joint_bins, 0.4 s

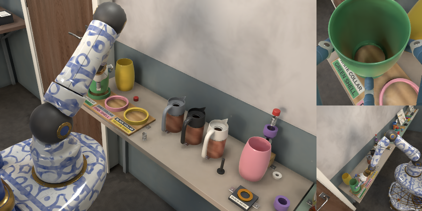R joints -1 46 37 113 12 -17 79, 547 355 122, 49 55 -68, 41 -83 -39, 97, tips 0 -60 147, 51 32 147, -43 24 147. Torso joints 498. Base. Camera -305 -615 853, 67 48 -57, 61 -79 5

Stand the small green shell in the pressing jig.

128 136 128 127 125 122 126 150 128 123 128 135 132 128 121 132 128 128 128 128 128
